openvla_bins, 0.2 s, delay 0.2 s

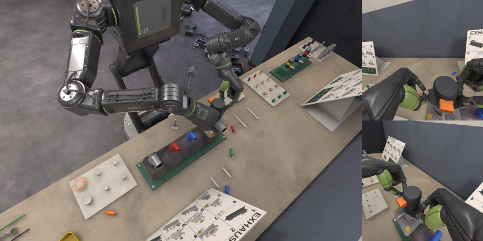R 97 -14 731, 12 13 98, 91 38 -16, 0, tips 20 41 122, 17 55 123, 6 44 66, -10 41 58, -21 40 53. L 175 -65 768, -22 81 54, -91 -37 17, 1, tips 12 -36 123, 16 -58 124, 7 -45 65, -10 -42 58, -21 -40 53. Base. Camera 821, 6 -53 -85

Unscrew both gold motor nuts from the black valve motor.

128 128 128 128 128 128 0 127 127 127 128 128 128 128 128 128 128 128 128 128 128 128 128 128 128 128 128 128 9 128 128 128 128 129 128 128 128 128 128 128 128 128 128 128 128 128 128
